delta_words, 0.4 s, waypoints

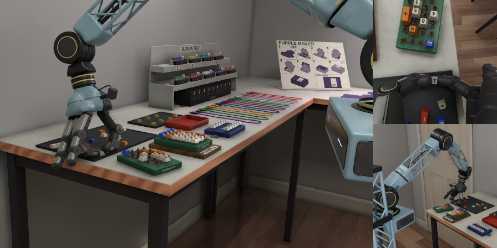R -201 337 1009, 29 93 -24, -61 -1 -79, 11, tips 0 -19 156, 30 114 166, 0 16 159, -30 114 166. Camera 340, 1 24 97, 100 -4 0

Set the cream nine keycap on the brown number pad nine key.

R right 1 up 3 tipaway 0 close 1t500500501i500500500m500499500r500504497
